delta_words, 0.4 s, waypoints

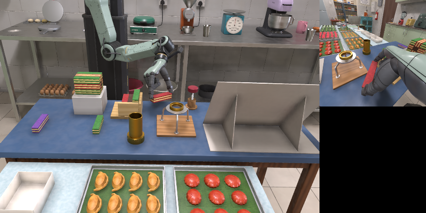R 24 508 1076, 27 85 -45, -75 -11 -66, 72, tips 19 -5 149, 19 119 150, 8 54 76, -13 52 68. Base. Camera 602, 2 47 88, 100 -3 0

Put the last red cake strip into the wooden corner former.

R left 46 up 41 near 21 tipnear 3 ccw 13 tipleft 10 close 16t501517502i501484503m500500500r500500500 B500500500
